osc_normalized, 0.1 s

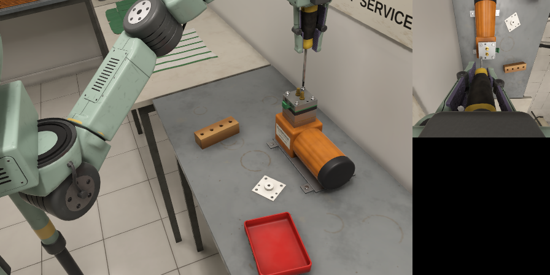R 799 90 280, 0 0 -100, -100 4 0, 24. Base. Camera 375 -552 665, 19 74 -64, 93 -34 -11

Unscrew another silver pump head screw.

[-0.001, 0.001, -0.003, -0.007, -0.001, -0.360, 1.00, 0.000, 0.000, 0.000]
